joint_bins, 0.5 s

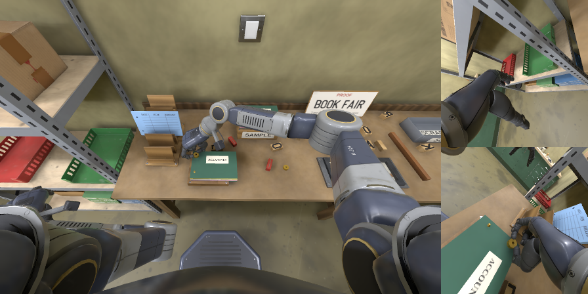R joints 10 73 -95 70 103 -52 -48, 449 103 59, 0 0 -100, -16 99 0, 3, tips 9 34 107, 26 59 109, 6 44 70, -9 40 63, -21 39 57. L joints -14 13 98 122 14 -80 -60, 227 544 85, -7 34 -94, -85 -51 -13, 96, tips 15 12 123, 21 -106 124, 4 -106 125, -13 -107 122, -28 -104 102. Torso joints 599. Base. Head 0 56. Camera 104 1 628, 56 0 -83, 0 -100 0

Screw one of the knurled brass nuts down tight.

128 128 128 128 128 128 128 1 133 127 128 125 129 128 128 128 128 128 128 128 128 128 128 128 128 128 128 128 128 128 255 128 128 128 128 128 128 128 128 128 128 128 128 128 128 128 128 128 128 128 128 128
